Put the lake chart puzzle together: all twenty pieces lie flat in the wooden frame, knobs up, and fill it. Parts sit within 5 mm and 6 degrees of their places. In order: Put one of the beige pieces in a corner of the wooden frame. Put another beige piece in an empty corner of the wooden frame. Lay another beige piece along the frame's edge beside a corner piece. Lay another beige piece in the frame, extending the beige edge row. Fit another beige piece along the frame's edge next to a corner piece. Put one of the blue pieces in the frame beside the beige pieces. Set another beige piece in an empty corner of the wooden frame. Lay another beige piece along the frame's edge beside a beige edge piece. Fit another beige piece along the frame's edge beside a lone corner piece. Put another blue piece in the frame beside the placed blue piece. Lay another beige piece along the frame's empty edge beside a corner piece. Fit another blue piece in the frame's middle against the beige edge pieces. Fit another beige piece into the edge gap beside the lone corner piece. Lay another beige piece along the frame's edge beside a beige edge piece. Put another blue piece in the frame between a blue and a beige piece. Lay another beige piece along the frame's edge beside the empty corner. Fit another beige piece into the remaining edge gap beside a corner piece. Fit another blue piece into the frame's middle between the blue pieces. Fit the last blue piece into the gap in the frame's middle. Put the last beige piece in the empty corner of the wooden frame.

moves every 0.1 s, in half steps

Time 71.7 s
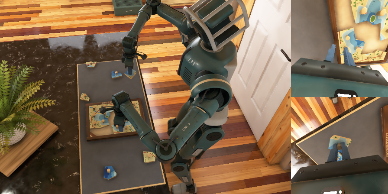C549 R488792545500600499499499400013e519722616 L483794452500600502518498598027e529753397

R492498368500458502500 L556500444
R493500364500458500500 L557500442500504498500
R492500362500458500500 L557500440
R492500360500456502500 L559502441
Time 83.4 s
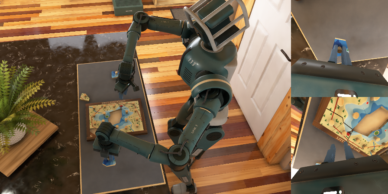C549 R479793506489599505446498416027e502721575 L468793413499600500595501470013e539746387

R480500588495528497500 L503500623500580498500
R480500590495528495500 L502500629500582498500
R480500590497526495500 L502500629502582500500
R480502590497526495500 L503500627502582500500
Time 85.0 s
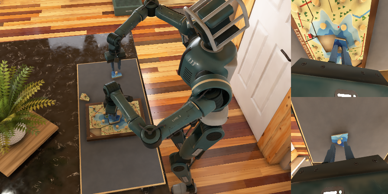C549 R466795558499600499409499459027e517724613 L470799474500600501482501402013e515752414

R502514500 L500504500500502502500
R502528500502500500500 L500510500
R500534500 L500516500500500502500
R500530500 L500516498
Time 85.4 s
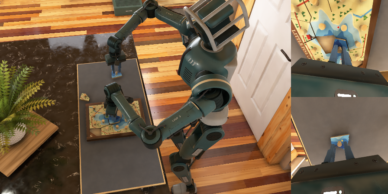C549 R466800558499600500409499459027e516726612 L470802474499600501481501402013e516753413

R500524500 L501514496
R500520500 L501508496
R500514500 L501506496
R500508500500500500473 L500506498500500500514
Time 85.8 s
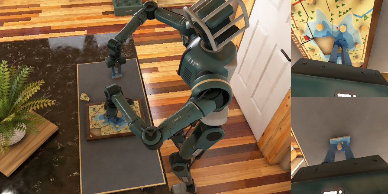C549 R466804558499600500409499459027e516728612 L470804473499600501481501402013e516754413

hold
hold
hold
R500496500 L500496500
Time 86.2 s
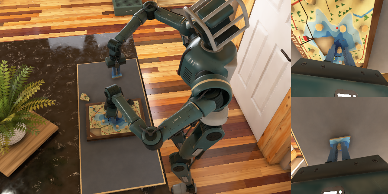C549 R466804558499600500409499459013e516728612 L470804473499600501481501402027e516754413

R500474500 L500478500
R500450498500502500500 L500460498500496500500
R500444488500516500500 L500454492500480500500
R501456476500536500500 L495456483500458500505
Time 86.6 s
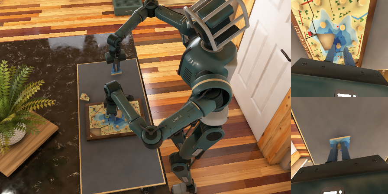C549 R467795556499600500406499467013e516725612 L470796472499600501492501400027e516751412

R501472455500560500500e483478472 L492464470502432500500
R503484435500582500500 L488468459502414500505
R505494417502596500500 L488472449500404498500
R505498407500604500500 L485474444500400498504
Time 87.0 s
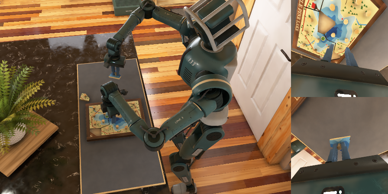C549 R468792541500600501404500528013e511721603 L468789462500600501554501416040e518749408

R504500403500606500500 L485474444502400500500e514476472
R504500403500608502500 L485474442500400500505e514470472
R506500401500608502500 L485472442500398500500e515482477
R506500403500608502500 L487474444500400500503
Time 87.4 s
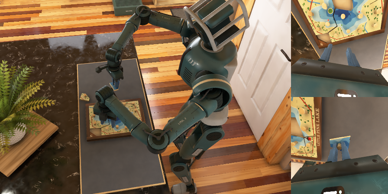C549 R469792520500600501454500589013e504720587 L464783450500600501597501476048e521744403

R506500403500608500500e483492413 L488476449500404500500e512476480
R504500401500608500500 L487478454500410500500e509474484
R504500401500608502500 L491484465500430500500e506482489
R506500403500606502500 L495490476500450500500e506494493
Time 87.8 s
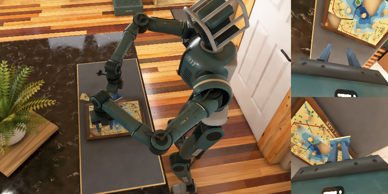C549 R470792501501600500523499597013e502719567 L462780441500600501595500530048e523740399

R504498411500604502500 L497494487500474500500
R504500421500600502500 L499498496
R502506441500582502500
R500514459498562502500
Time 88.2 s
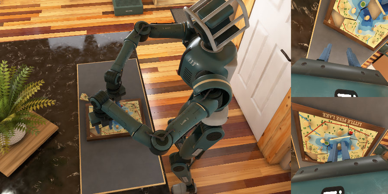C549 R471793483500600500584500555013e503720551 L462779440500600501591500541048e523740399

R500528478498536502500
R502536490500514500500
R500524498
R498508500
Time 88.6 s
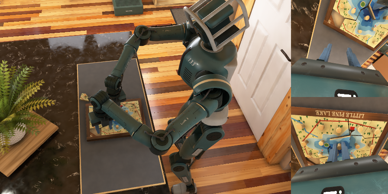C549 R471798481500600499589500545013e504724547 L462779440500600501591500541048e523740399

hold
R500500500500500500500
R502500500
R502504500
R502508500500502500500
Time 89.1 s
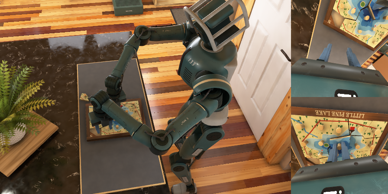C549 R471799481500600499590500545013e504724547 L462779440500600501591500541048e523740399

R502514498
R500516498
R500512500
R500508500
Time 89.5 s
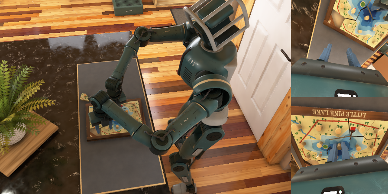C549 R472802481500600499590500544013e504726547 L462779440500600501591500541048e523740399

R500506500
R500506500500500500514
hold
hold
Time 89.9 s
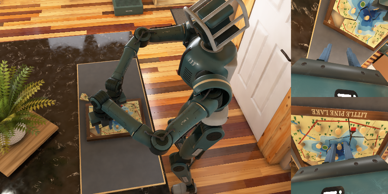C549 R472803481500600499590500544027e504726546 L462779440500600501591500541048e523740399

hold
R500496500
R500480500
R502462502500496500500
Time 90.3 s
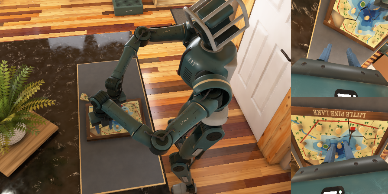C549 R472800481500600499590500544027e504725547 L462779440500600501591500541048e523740399

R503452513500480500500
R507452528500462500508
R513456548500440500500
R518458561500422500511
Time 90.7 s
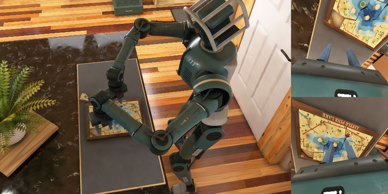C549 R474790489499600499569501572039e503718555 L462779440500600501591500541048e523740399

R520458573500414498500
R522458580500412498506
R523462578500414500500
R520466570502420500500
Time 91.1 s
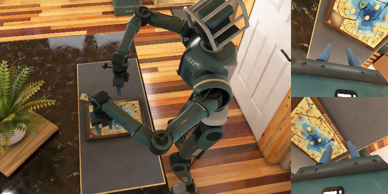C549 R478781505499600499511501599047e503713574 L462779440500600501591500541048e523740399

R514474554502436498500
R509482537500456498500
R505492517500478498500
R501498504500492500503
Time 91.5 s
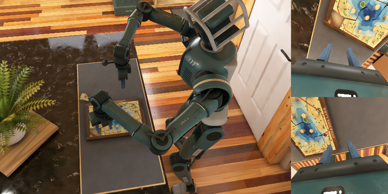C549 R480778512500600499483500599047e505712583 L462779440500600501591500541048e523740399

hold
R500500500
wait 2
B501497496
B502491484
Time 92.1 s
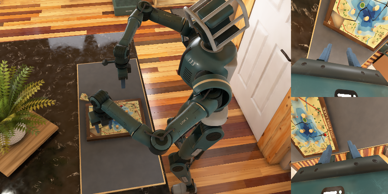C549 R480778513499600500484500599050e505712583 L461779441500600501592500540048e523740400

B504484471
B505480465
B504482471
B502491484
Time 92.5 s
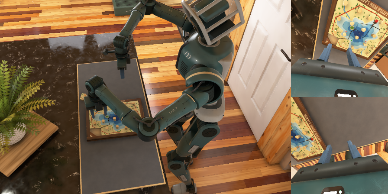C549 R478778532500600499493501600050e511712598 L454779462500600500595500531048e511740414

hold
hold
hold
hold
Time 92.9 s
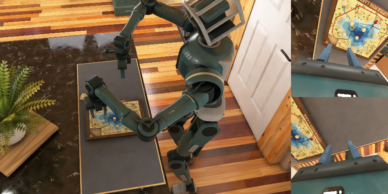C549 R479778531500600500493500600050e511712599 L454779461500600501595500531048e511740414

hold
hold
L488506520500484502500
L476514546501468504495
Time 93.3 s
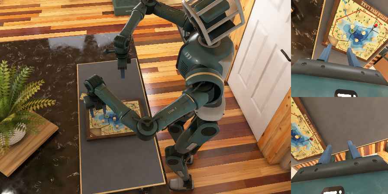C549 R479778531499600500493500600050e511712599 L452779464499600501592500539048e510740416

L463522570501452506500
L454526585502440509492
L447528597502432511500
L444530605504430511495
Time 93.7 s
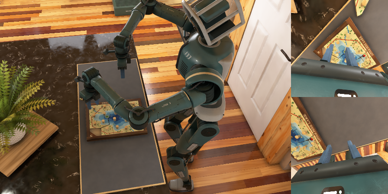C549 R479778531499600500493500600050e511712599 L444785480494600501570503571038e502743430

L441532608506428511500
L443534607508428512496
L447534599508432512500
L454532586508438510500
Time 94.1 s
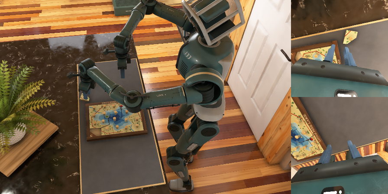C549 R479778531499600500493500600050e511712599 L431793505487599501519502598029e496744454

L464524566509452508500
L474516546507466507500
L485508523503482505500
L494504507502494502497
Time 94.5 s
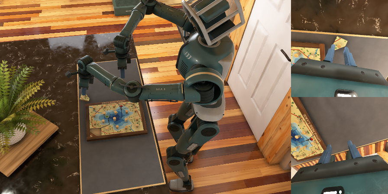C549 R479778531499600500493500600050e511712599 L426796514484599501497499600029e496744469

L498500500500498502497
L500500498500500500497
hold
L500500500
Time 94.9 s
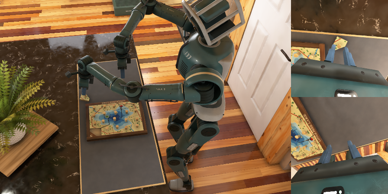C549 R479778531500600500493500600050e511712599 L426796514483599501497499600026e496744469

hold
hold
L500512500
L500526500
L500534500
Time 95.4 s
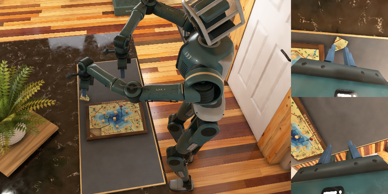C549 R479778531500600500493500600050e511712599 L426800514484599501497498600026e496745469

L498530500500500502500
L500526500
L500520500
L500514500
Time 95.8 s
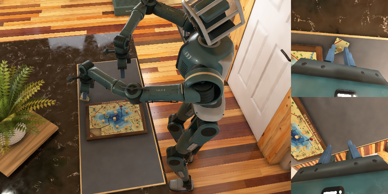C549 R479778531500600500493500600050e511712599 L426805514483599501497499600026e496748469

L500508500500500500474
hold
hold
hold
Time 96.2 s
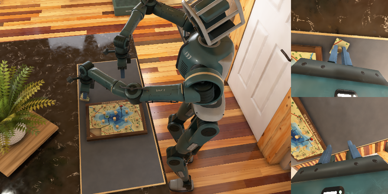C549 R479778531500600500493500600050e511712599 L426806514483598501497499600013e497748470

L500496500
L500474500
L500450500500502500500
L504444493500516500500
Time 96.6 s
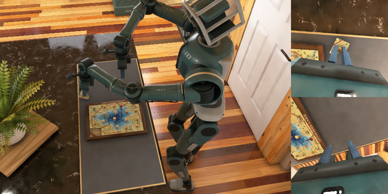C549 R479778531500600500493500600050e511712599 L426799514483598501499499600013e496746469

L508454481500532500500
L511470466500554498500
L516486452498574498500
L523496439498588498500
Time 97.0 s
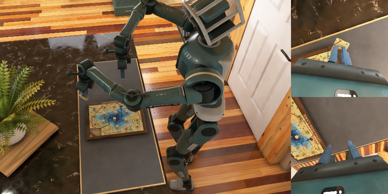C549 R479778531500600499493500600050e511712599 L429793505485599508543499590013e496744456

L526500432500594498500
L527500428500596498500
L529502426500598500500
L529502426500598500500
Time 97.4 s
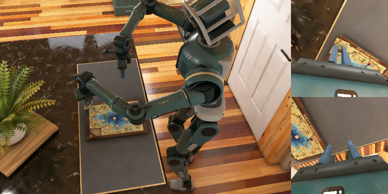C549 R479778531500600499493500600050e511712599 L434793492492598516588500547013e499746439

L528500424500598498500
L528500424500598498500
L528500424500598500500
L530500422500598500500
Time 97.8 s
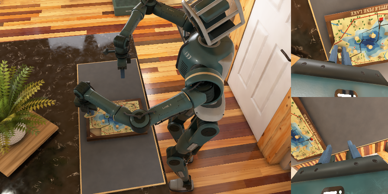C549 R479778531500600499493500600050e511712599 L441793473505598517595501468013e503745428

L528500422498598500500
L525500428500596500500
L523500435500590498500
L518506451500574498500
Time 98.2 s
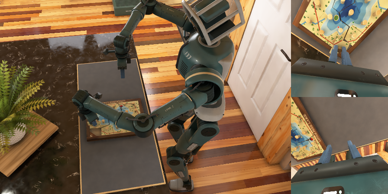C549 R479778531500600500493500600050e511712599 L446793458515598510553501415013e506743421

L511514466500556500500
L506528481498532500500
L502536492498512500500
L500524498500504500500
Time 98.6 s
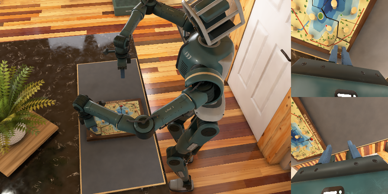C549 R479778531500600500493500600050e511712599 L448799454517598506534500406013e507745420

hold
L500500500
hold
L500502500
L500504500
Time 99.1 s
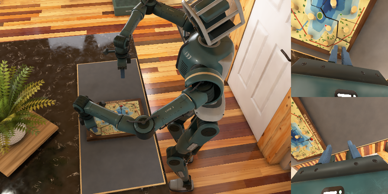C549 R479778531500600500493500600050e511712599 L448799454516598507534501406013e507745420

L500508500
L500514500500498502500
L500516502
L500512500500500500500
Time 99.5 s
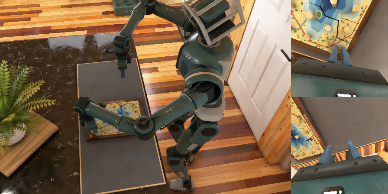C549 R479778531500600500493500600050e511712599 L448802454516599507535501406013e508746420

L500510500
L500508500
L500506500500500500514
hold
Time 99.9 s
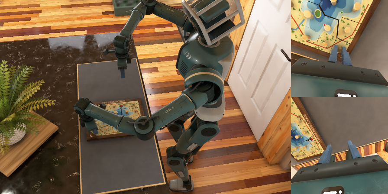C549 R479778531500600500493500600050e511712599 L448804454516598507535501406018e508747421

hold
hold
L500496500
L500478500
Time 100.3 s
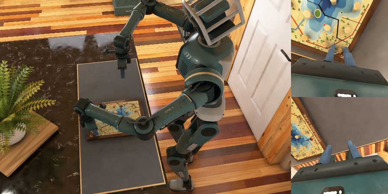C549 R479778531500600500493500600050e511712599 L448804454516598507535501406027e508747421

L502460498500498500500
L509452486498492502503
L517452467495482505508
L526454444493472507500
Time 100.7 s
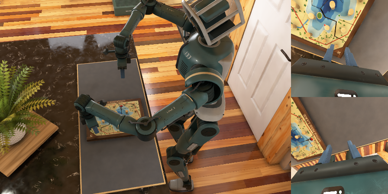C549 R479778531500600499493500600050e511712599 L449795452515599506538500408034e510743416

L536456426493464507507
L543458411494460509500
L548460404494460509505
L545462407494460509500
